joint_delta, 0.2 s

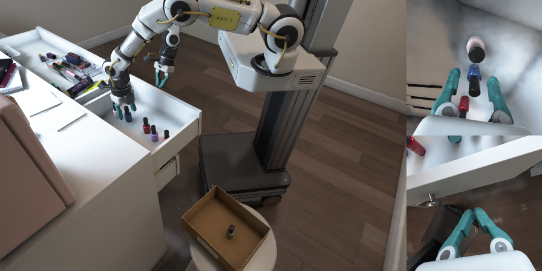R joints 13 51 19 125 -17 -12 -31, 411 -83 682, 30 30 -91, 71 -71 0, 0. L joints -7 71 11 68 -15 42 -23, 543 56 658, -1 0 -100, -71 -71 1, 49. Torso joints 561. Camera 376 801 1252, -13 -70 -71, -99 14 4

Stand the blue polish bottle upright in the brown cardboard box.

L496526495485497483503500
